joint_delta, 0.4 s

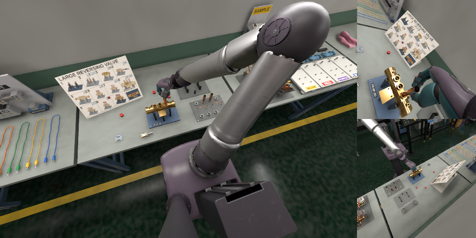R joints 50 29 55 126 10 5 -49, 467 73 220, 2 4 -100, 83 56 4, 11, tips 15 35 124, 23 60 125, 6 61 125, -10 43 56, -22 42 51. Torso joints 813. Base. Camera 2 134 823, 44 -14 -89, -30 -95 0

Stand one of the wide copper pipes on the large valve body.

R486526483504489473492489t501514495i500493498m499492497r500499500l500500500 B500500500
